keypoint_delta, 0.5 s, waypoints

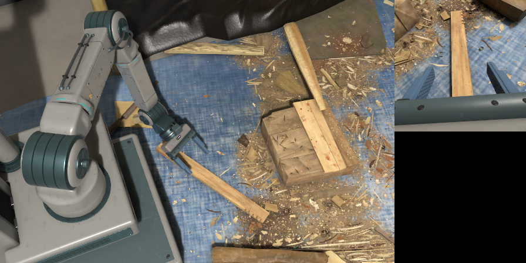R -36 1272 628, 64 59 -50, -62 1 -79, 84. Camera 1374, -2 86 50, 100 3 0

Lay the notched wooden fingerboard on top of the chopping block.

R527578482495500495508500509
